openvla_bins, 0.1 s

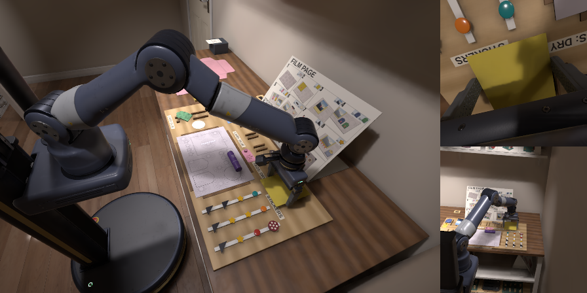R 190 129 643, -1 70 72, -35 -68 65, 103. Base. Camera 594, 1 -70 -72

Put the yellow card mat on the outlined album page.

116 116 132 128 128 128 230 128 128 128
